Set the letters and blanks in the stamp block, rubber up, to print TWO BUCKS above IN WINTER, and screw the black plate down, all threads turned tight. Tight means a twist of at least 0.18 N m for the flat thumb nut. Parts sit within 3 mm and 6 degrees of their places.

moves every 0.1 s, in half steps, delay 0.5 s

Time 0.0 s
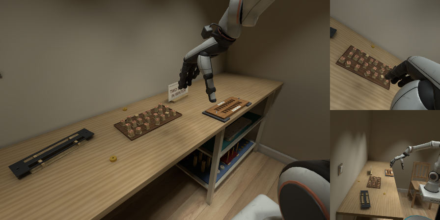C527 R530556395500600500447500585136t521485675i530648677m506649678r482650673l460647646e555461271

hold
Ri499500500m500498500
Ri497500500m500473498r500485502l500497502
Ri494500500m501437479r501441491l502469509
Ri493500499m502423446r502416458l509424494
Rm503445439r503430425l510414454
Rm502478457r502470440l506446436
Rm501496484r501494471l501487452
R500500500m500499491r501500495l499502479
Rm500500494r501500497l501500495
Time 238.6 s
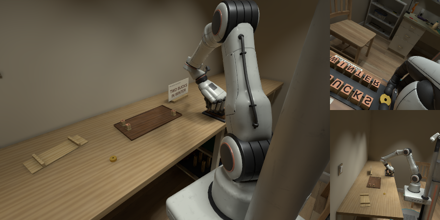C527 R572611453513599511567500426009t524545654i525588657m509564589r485561579l469559572e548500376

R497504516t500499500m500498507r501497504l501498505
R491500489499500502500l501497503
R478500476r500499503l501500502
R471498478r500500502l501500501
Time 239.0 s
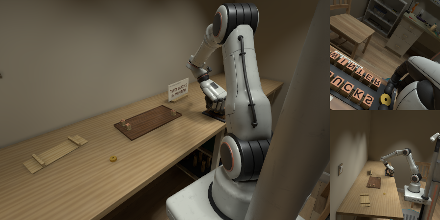C527 R572611454504600503567499426015t524542655i525592657m509564589r485561579l469559573e550503381

R467498485
R474498490i500496499r500500501
R507498471i501495499
R540498452
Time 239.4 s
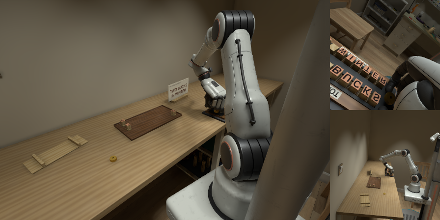C527 R571612456500600499567499426017t524540655i524594656m509562595r486559583l469557576e551504384

R536498471i500499500m500500503r500499503l500499502
R515500505i499502500m500500506
R511502524i500502500l500500502
R519500525m500500503r500500503l501500502
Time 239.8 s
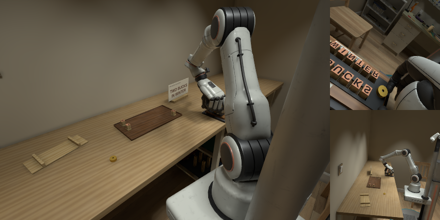C527 R566612453500600499567500426017t524540655i524595657m509562596r486559585l469557577e549503381

R526500518t503502499l501500502
R525500514t504503499
R499500525t504505498
R472500535
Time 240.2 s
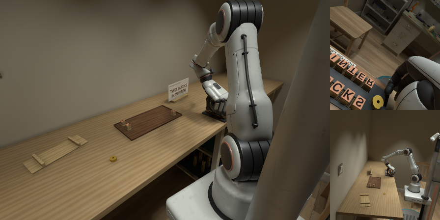C527 R572612449499600500567500426017t522539655i524593656m509562600r486558588l469556579e551501379

R470500516t500501500
R481498486t499499501
R479498475
R473498479t499499500i499498500
